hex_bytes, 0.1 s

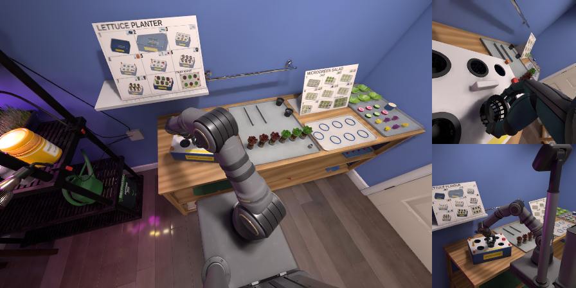R -84 634 464, 2 100 -2, 89 -1 46, 51, tips 13 6 104, 20 70 105, 6 70 105. Base. Head -13 55. Camera 1517, 0 82 58, 100 0 0

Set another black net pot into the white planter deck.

80580382A8008008008CA7FA7CD80080681A800800820806800800800800800
